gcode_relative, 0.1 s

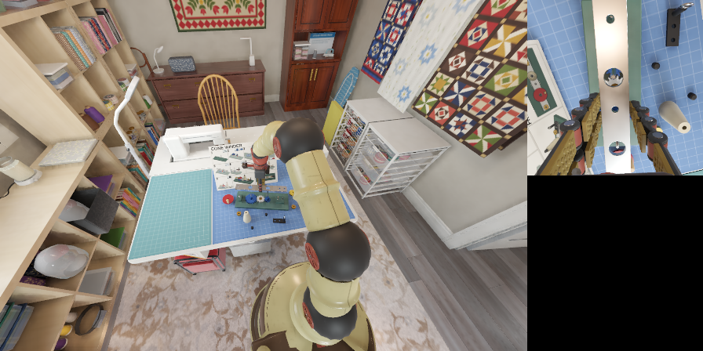R 633 20 172, 0 0 -100, -94 33 0, 37. Camera 54 171 988, 61 -18 -77, -28 -96 0

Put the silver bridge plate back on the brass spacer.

G91 G1 X-0.3 Y-0.1 Z-3.9 A0.0 B0.0 C0.0 S27.4
